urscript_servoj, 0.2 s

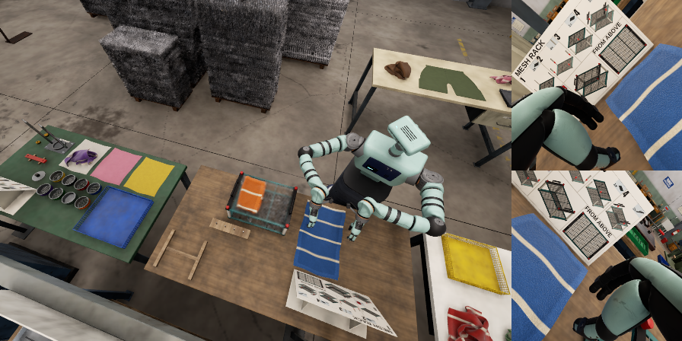R joints 80 58 -55 91 90 -79 54, 625 -175 981, 0 0 -100, 94 34 0, 36, tips 13 15 104, 18 64 105, 3 64 105. L joints 105 38 -81 97 99 -111 138, 552 29 983, 0 0 -100, -94 -34 0, 36, tips 13 -15 104, 17 -64 105, 3 -64 105. Torso joints 205. Base. Camera 1133 -212 2125, -43 -31 -85, -61 79 2
servoj([1.4021, 1.0132, -0.9597, 1.5950, 1.5794, -1.3819, 0.9474]) # right
rq_move(141) # right
set_thumb([0.013, 0.015, 0.104]) # right
set_index([0.018, 0.064, 0.105]) # right
set_middle([0.003, 0.064, 0.105]) # right
servoj([1.8363, 0.6627, -1.4077, 1.7006, 1.7360, -1.9424, 2.4168]) # left
rq_move(141) # left
set_thumb([0.013, -0.015, 0.104]) # left
set_index([0.017, -0.064, 0.105]) # left
set_middle([0.003, -0.064, 0.105]) # left
set_torso([0.205])
set_base([0.000, 0.000, 0.0000])

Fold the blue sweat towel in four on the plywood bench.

servoj([1.3994, 1.0084, -0.9613, 1.5869, 1.5778, -1.3781, 0.9414]) # right
servoj([1.8300, 0.6584, -1.4080, 1.6940, 1.7313, -1.9389, 2.4117]) # left
rq_move(140) # left
